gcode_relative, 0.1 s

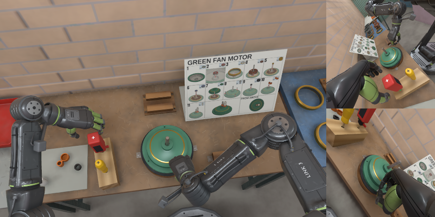R 334 88 878, 4 -13 -99, 95 32 0, 0, tips 18 35 107, 19 54 108, 7 44 66, -10 41 59, -21 41 53. L 468 385 1040, -1 1 -100, -11 99 1, 62, tips 15 -8 125, 21 -85 126, 4 -85 125, -12 -86 122, -27 -88 110. Base. Camera 139 171 1799, 45 -6 -89, -13 -99 0

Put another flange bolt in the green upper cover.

T1 G91 G1 X10.9 Y19.8 Z1.3 A-0.2 B0.3 C1.7 S0.2
T2 G91 G1 X0.0 Y0.0 Z0.0 A0.0 B0.0 C0.0 S62.2
